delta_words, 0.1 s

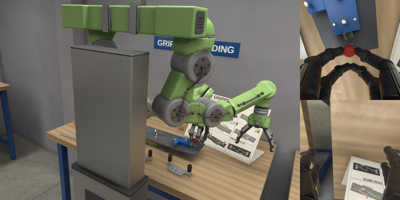R 502 524 992, 0 100 0, -89 0 46, 126, tips 18 -74 147, 18 74 147, -18 74 147, -18 -74 147. L 275 583 1117, 0 100 0, 74 0 67, 17, tips 18 15 147, 18 -18 146, -18 -5 146, -18 7 146. Base. Camera 1534, 1 32 95, 100 -4 0

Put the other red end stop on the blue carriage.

R right 0i500500500m500500500 L right 1 down 7 away 1 close 15t500494497i500510497m500510496r500491496 B500500500
